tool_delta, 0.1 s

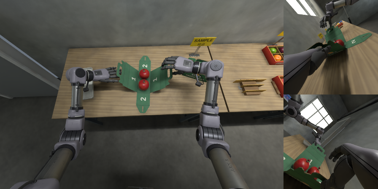R 153 573 376, -56 78 29, -79 -61 11, 67, tips 15 4 124, 24 86 125, 5 86 125, -14 87 122, -36 86 110. L -210 684 354, 22 97 9, -90 23 -37, 29, tips 55 -104 74, 30 -142 98, 5 -153 102, -20 -145 98, -44 -122 86. Base. Head 3 69. Camera 744, 0 93 36, 100 0 0

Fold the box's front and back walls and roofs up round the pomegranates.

R505528502503505494506t500496500i500505500m500504500r500504500l499504499 L507482496502500500501t500500500i500499499m500500500r501501500l500500500
